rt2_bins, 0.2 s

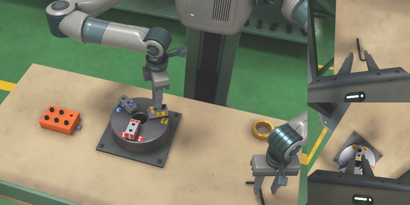R 515 -89 154, 0 0 -100, 86 51 0, 22. L 679 317 45, 0 0 -100, 32 -95 0, 44. Base. Camera 1361 171 1137, -63 -20 -75, -30 95 -1

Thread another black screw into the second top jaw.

0 138 96 127 128 128 143 212 128 128 128 128 128 128 168 128 128 128
